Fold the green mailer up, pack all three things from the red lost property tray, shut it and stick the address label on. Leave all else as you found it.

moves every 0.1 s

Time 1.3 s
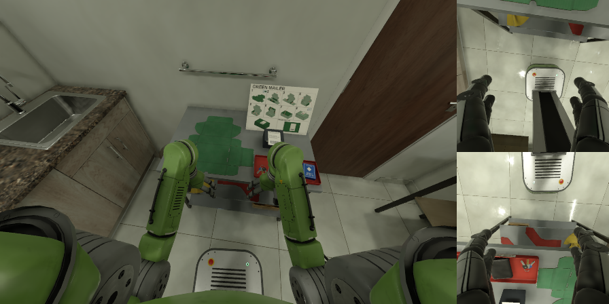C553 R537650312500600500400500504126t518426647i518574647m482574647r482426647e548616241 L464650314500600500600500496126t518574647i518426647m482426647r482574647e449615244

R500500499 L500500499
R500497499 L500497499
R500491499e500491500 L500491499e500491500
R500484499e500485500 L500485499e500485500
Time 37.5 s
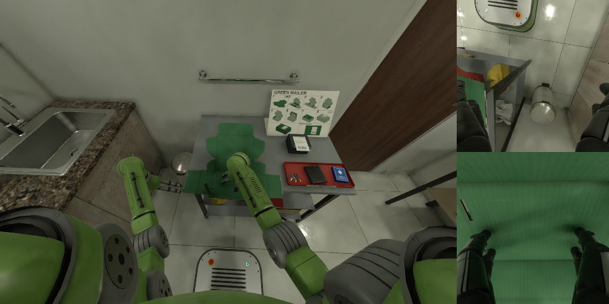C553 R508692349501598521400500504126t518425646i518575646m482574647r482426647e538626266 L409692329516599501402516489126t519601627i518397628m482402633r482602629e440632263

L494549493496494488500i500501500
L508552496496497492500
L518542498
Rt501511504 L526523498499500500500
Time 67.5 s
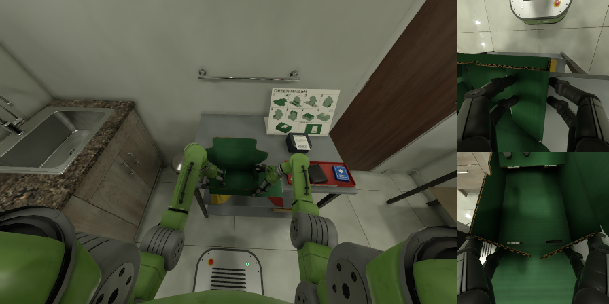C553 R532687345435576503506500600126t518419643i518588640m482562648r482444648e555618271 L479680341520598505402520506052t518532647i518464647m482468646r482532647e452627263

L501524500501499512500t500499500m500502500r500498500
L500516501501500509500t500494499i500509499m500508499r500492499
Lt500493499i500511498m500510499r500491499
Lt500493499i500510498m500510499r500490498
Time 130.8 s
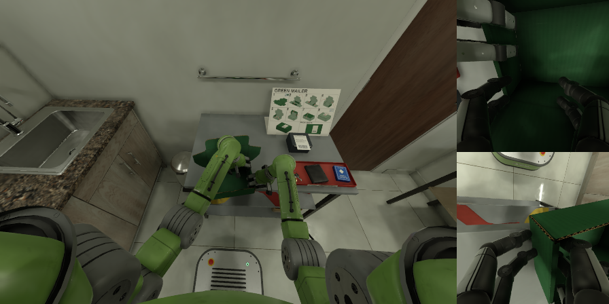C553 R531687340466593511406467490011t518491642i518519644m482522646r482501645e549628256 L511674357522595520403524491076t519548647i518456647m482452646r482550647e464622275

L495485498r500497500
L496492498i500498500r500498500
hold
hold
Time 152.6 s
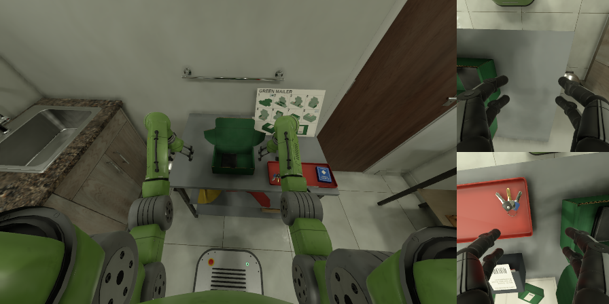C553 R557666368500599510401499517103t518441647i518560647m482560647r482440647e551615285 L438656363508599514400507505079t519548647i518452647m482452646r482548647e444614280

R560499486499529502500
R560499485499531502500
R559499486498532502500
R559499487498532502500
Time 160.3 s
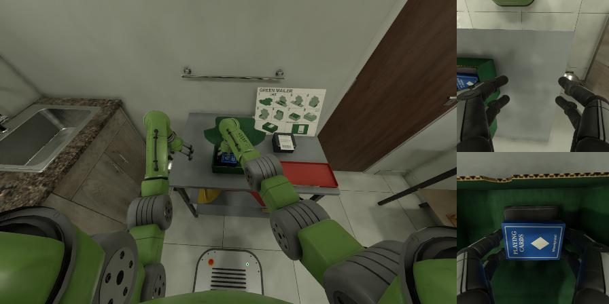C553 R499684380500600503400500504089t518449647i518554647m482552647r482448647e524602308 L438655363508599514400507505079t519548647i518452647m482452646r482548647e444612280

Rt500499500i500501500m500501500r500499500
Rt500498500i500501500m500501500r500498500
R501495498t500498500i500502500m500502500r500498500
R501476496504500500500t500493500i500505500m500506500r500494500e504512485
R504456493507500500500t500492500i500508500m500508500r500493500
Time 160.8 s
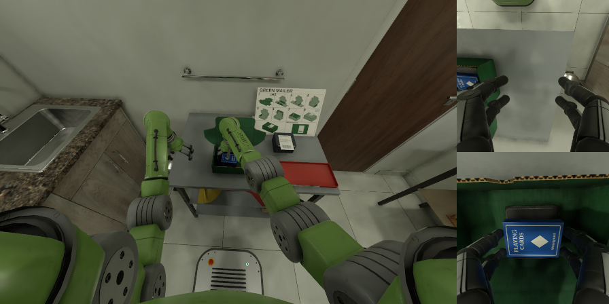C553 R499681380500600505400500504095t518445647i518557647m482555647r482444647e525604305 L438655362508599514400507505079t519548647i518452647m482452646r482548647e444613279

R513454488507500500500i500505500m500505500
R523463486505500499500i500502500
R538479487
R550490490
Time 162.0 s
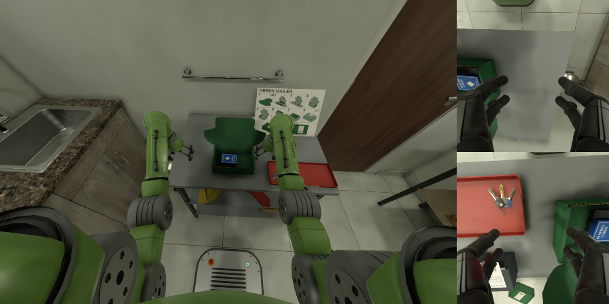C553 R551665369500599511401499510106t518439647i518561647m482560647r482439647e549614286 L438655363508599514400507505079t519548647i518452647m482452646r482548647e444613280

R518499484498531502500
R514500482498536503500
R512500482499539503500
R512500483498539503500e503500491
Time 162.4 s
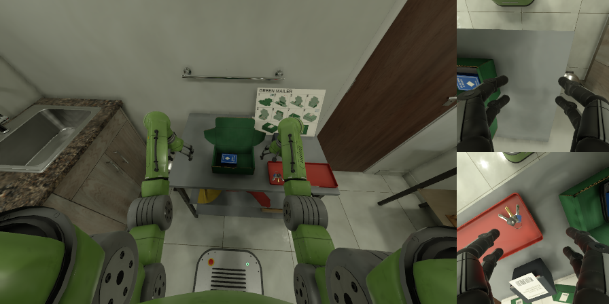C553 R558665362501600509417496556106t518439647i518561647m482560647r482439647e551614280 L438655363508599514400507505079t519548647i518452647m482452646r482548647e444613280

R512501486498539503500
R512504489497539502500
R512509491497540502500
R512513492497539502500
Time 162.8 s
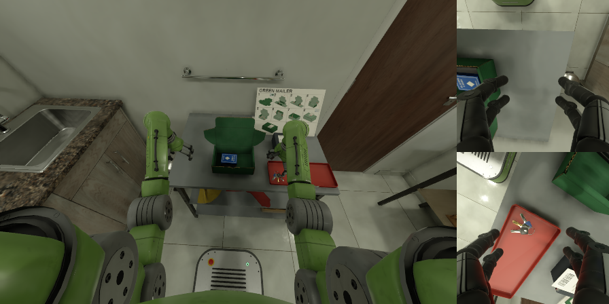C553 R562667358501600505460496591106t518439647i518561647m482560647r482439647e553612278 L438655363508599514400507505079t519548647i518452647m482452646r482548647e444613280

R511517493497539501500
R510517495497536501500
R506511496498524501500
R503504498
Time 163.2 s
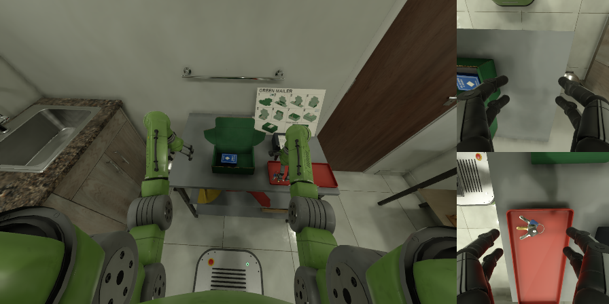C553 R566673356500600500506500600106t518439647i518561647m482560647r482439647e554612279 L438655363508599514400507505079t519548647i518452647m482452646r482548647e444613280

hold
hold
R499512498500502500500t500504500i500498500m500499500r500501500
R498524498500504500500t500510500i500493500m500494500r500507500
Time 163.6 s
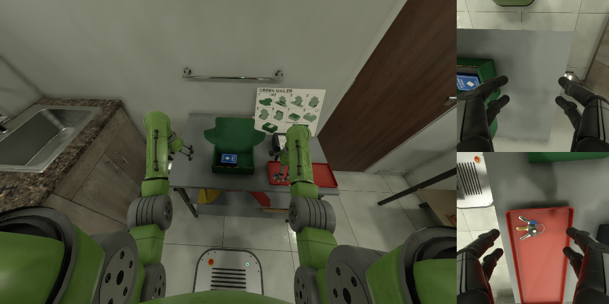C553 R567675356500600500509500600105t518440647i518561647m482560647r482439647e554612279 L438655363508599514400507505079t519548647i518452647m482452646r482548647e444613280

R499521498t500512500i500489500m500490500r500510500
R500507500501501500500i500489500m500490500r500510500
Rt500505500i500489500m500490500r500510500
R500501498t500503500i500489500m500490500r500511500
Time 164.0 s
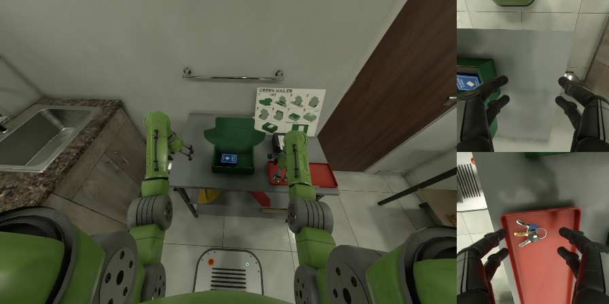C553 R566680356500600500511500599080t518452647i518548647m482549647r482451647e554614279 L438655363508599514400507505079t519548647i518452647m482452646r482548647e444613280

R500510498t500504500i500489500m500490500r500511500
R500521499t500506500i500495500m500490500r500510500
R500523500t500507500i500495500m500496500r500505500
R500518500t500507500i500496500m500496500r500503500
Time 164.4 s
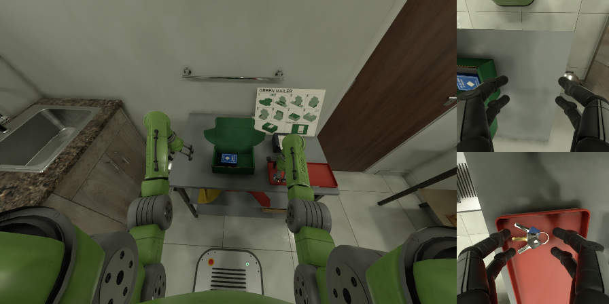C553 R566687356500600500511500599065t518459647i518539647m482538647r482463647e554617280 L438655363508599514400507505079t519548647i518452647m482452646r482548647e444613280

R500509499t500503500i500492499m500492499r500508499
Rt500513498i500477495m500477495r500522495
Rt500503499i500496499m500496499r500504499
R500500499t500499500i500507501m500507501r500493501
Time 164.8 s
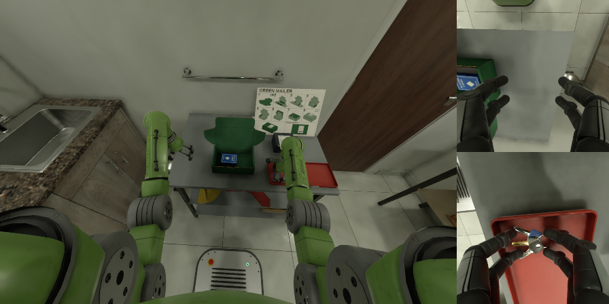C553 R566689356500600500511500599039t518469646i518524644m482524645r482476645e554618280 L438655363508599514400507505079t519548647i518452647m482452646r482548647e444613280

Ri500513502m500514502r500487502
Rm500508501
Rm500505500r500495500
Rt500506500i500493500m500493500r500506500
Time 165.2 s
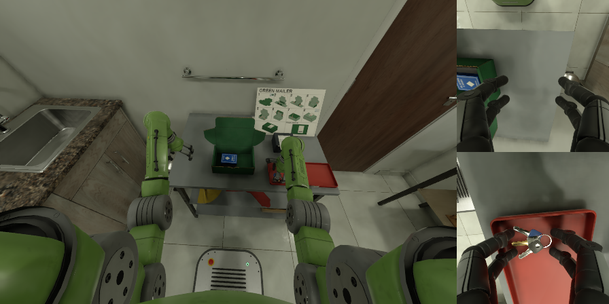C553 R566689356500600500511500599056t518464646i518536646m482536646r482465646e554618280 L438655363508599514400507505079t519548647i518452647m482452646r482548647e444613280

R500499498t500511500i500488500m500488500r500511500
Rt500512500i500488500r500511500
R500500499t500512500i500488500m500488500r500511500
Rt500505500i500495500m500495500r500505500
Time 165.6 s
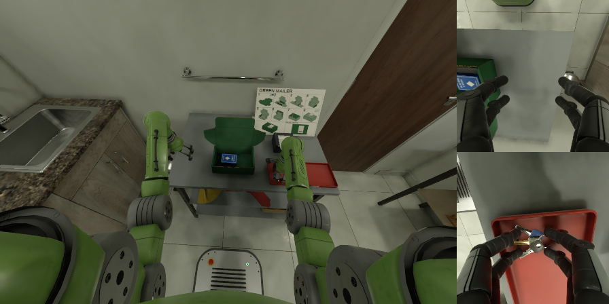C553 R566689356500600500511500599033t518475647i518524647m482526647r482475646e554618279 L438655363508599514400507505079t519548647i518452647m482452646r482548647e444613280

Rt500503498i500495498m500494498r500505498
R500501499t500507496i500491496m500487495r500511496
Rt500510496i500488495m500483494r500514495
hold
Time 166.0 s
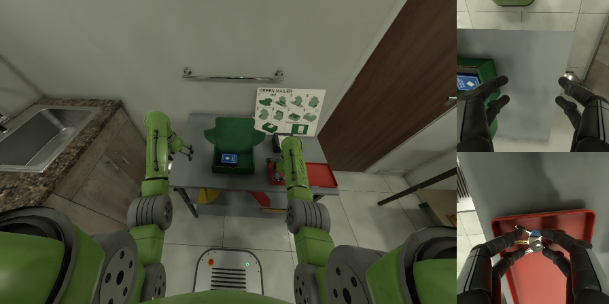C553 R566689356500600501511499599028t518477646i518520645m482523646r482478645e554618280 L438655363508599514400507505079t519548647i518452647m482452646r482548647e444613280

hold
R500499498
R500494498
R500489499t501507498i500492498m500489497r500510497
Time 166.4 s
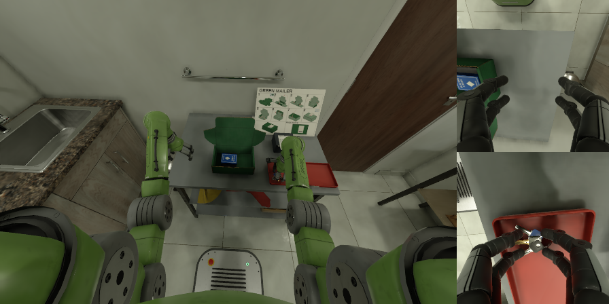C553 R566688355500600500511500599027t517477646i518520645m482523646r482478645e554617279 L438655363508599514400507505079t519548647i518452647m482452646r482548647e444613280

R500487500t501505498i500494498m500491497r500507498
R500478499
R500463499
R500462499i500493498r500508498
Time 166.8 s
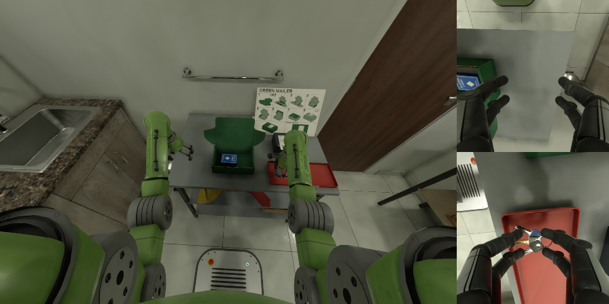C553 R566677356500600501511499599027t517477645i518520645m482523646r482478645e554614279 L438655363508599514400507505079t519548647i518452647m482452646r482548647e444613280

R500478499t501507498i500492497m500489496r500510497
Rt501508498i500490497m500487496r500512497
Rt501505499i500494498m500491498r500507498
hold
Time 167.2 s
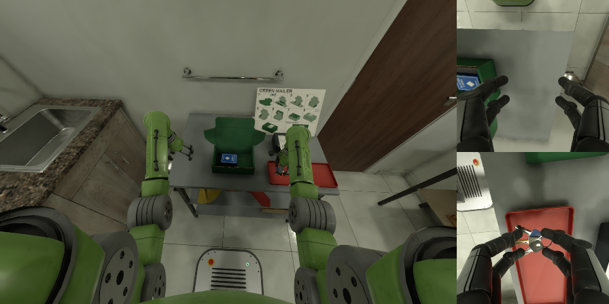C553 R566674356500600500511500599027t517477646i518520645m482523646r482478646e554612279 L438655363508599514400507505079t519548647i518452647m482452646r482548647e444613280

hold
hold
hold
hold
R493487515503499499500
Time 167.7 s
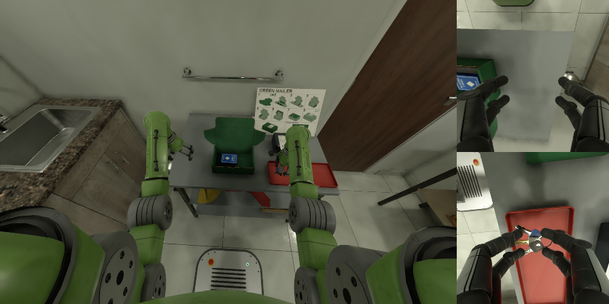C553 R566674356500600500511500599027t517477646i518520645m482523646r482478646e554612279 L438655363508599514400507505079t519548647i518452647m482452646r482548647e444613280

R485475530505497499500
R473475532507497499500
R463486522506497500500
R453493514506497500500
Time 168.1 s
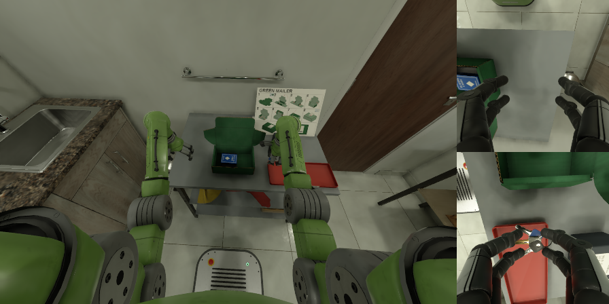C553 R554666367501600509507491599027t517477646i518520645m482523646r482478646e551608284 L438655363508599514400507505079t519548647i518452647m482452646r482548647e444613280

R447495510505497500500
R445498509
R446500511
R449503513
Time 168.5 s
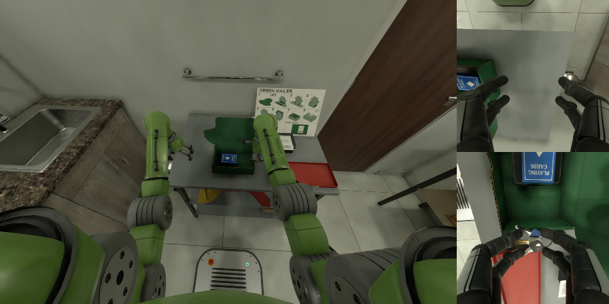C553 R532666372501599512505488599027t517477646i518520645m482523646r482478646e543607288 L438655363508599514400507505079t519548647i518452647m482452646r482548647e444613280

R454507513t501507498i500492497m500489496r500510497
R468521511499499501500t501508497i500490496m500487495r500512496
R482535508497499501500t501509497i500489496m500486495
R494539504496500501500
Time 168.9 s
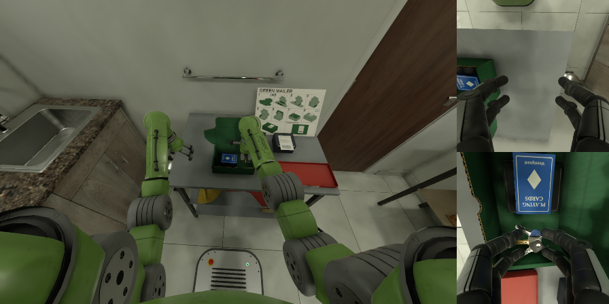C553 R520676376501600508504492600027t517477646i518520645m482523646r482478646e537606295 L438655363508599514400507505079t519548647i518452647m482452646r482548647e444613280

R499533502497500501500
R502527500498500500500
R502523500498500500500
R501518500498500501500
